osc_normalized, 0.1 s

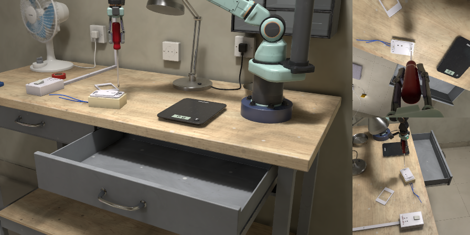R 457 -240 395, 1 -1 -100, -99 12 -1, 27. Camera 658 1141 617, -27 -90 -35, -96 29 0

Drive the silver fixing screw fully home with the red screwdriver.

[0.003, 0.002, 0.000, -0.004, 0.001, 0.344, 1.00]
